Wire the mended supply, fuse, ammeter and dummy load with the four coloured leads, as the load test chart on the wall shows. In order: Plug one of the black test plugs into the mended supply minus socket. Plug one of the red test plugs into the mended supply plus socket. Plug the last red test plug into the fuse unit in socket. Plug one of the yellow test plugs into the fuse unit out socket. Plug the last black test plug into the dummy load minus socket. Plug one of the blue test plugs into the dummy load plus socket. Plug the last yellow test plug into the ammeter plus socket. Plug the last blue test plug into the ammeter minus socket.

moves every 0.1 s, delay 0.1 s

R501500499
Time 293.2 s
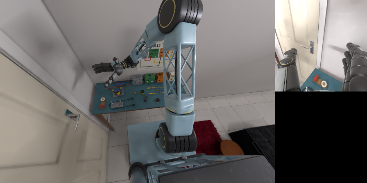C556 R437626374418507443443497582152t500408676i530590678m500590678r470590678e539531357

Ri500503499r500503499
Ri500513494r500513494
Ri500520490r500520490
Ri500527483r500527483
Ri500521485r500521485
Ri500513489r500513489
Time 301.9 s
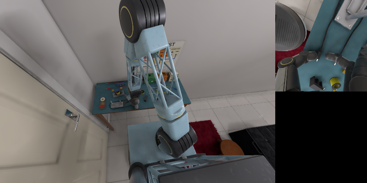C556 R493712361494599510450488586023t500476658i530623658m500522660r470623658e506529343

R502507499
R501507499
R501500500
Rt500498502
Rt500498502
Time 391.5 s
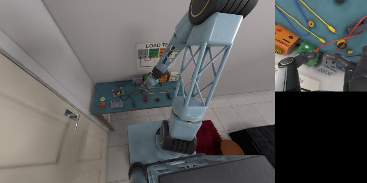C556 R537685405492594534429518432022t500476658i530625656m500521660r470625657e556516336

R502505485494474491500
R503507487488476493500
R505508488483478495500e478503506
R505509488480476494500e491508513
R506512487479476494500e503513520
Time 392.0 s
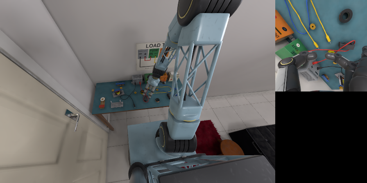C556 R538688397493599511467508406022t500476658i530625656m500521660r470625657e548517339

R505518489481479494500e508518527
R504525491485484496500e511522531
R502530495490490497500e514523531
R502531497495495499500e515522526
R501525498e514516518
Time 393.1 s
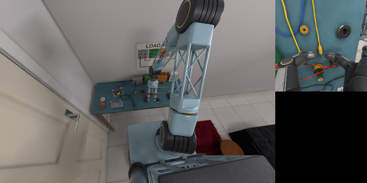C556 R539705393499599487492487401022t500476658i530625656m500521660r470625657e556532357

R501502500
R502504499e505501499
R503506499e508502500
R503506498e509502501
R503506499e506501501
R503506499
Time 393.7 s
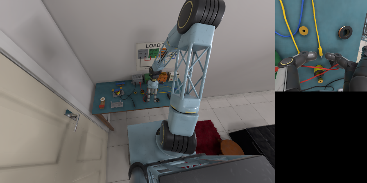C556 R540707393499599487492487401022t500476658i530625656m500521660r470625657e559533359

R503507499
R502506499
R502506499501501501500
R502506499
R502507499
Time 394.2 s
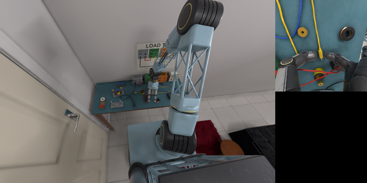C556 R541710393499599488491488401022t500476658i530625656m500521660r470625657e560535361

R501507499
R501506499
R501505499
R501504500
R501504500
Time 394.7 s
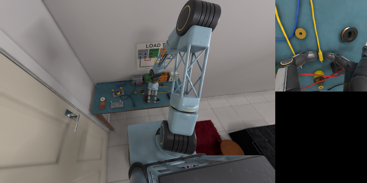C556 R541712393498599488491488401022t500476657i530625656m500521660r470625657e560537363

R501504500
R501500499t500499501
R501500499
hold
hold
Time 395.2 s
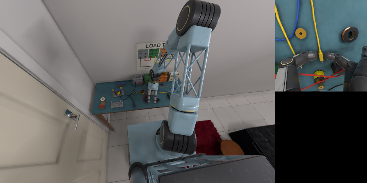C556 R541712393499599488491488401021t500477657i530625656m500521660r470625657e560537363

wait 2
Rt500501501m500498500
Rt500504501m500495500
Rm500495500
Rt500504500m500495500
Rt500504500m500495500
Rm500495500
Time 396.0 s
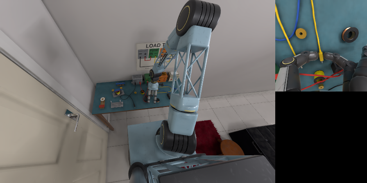C556 R541712393499599488491488401012t500481658i530625656m500516660r470625657e560537362

Rt500504500m500495500
Rt500501499i500499501m500496498
Rt500506496i500495504m500488492r500496503
Rt500511492i500493506m500479486r500493506
Rt500514491i500492506m500478485r500493506
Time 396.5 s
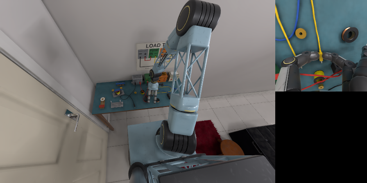C556 R541712393499599488491488401005t500483657i530622659m500511659r470622659e560537363

R501502499t500515491i500492506m500477485r500492506
R501503499i500492506r500492506
Ri500492505m500476485r500492506
Ri500492505r500492505
Ri500492505r500492505
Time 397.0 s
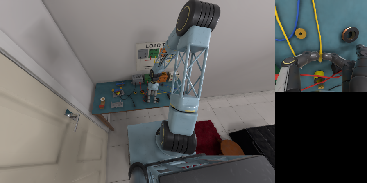C556 R541713393499599488491488401005t500483657i530610668m500511659r470611668e560537363

Rt500515491i500492504r500493504
Ri500492504r500492504
Ri500493504
Rr500494503
Ri500495503r500494503
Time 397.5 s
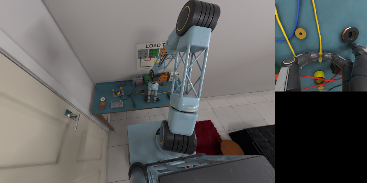C556 R541713393499599488491488401004t500483657i530599674m500511659r470601674e560537363

hold
hold
R501503500500500500500
Rt500516491i500511494r500511494
Ri500515491r500515491
